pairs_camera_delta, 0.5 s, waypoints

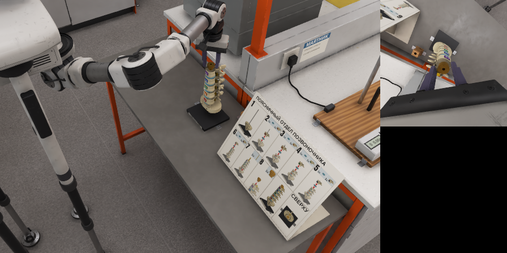R 78 -235 1391, 0 66 75, -97 -17 15, 36. Base. Camera 1171, 1 -66 -75

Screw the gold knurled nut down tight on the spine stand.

position x=+0 y=+0 z=+1 rotation rx=+0.1 ry=-36.2 rz=-40.9 | base forward=+0 left=+0 turn_left=+0.0
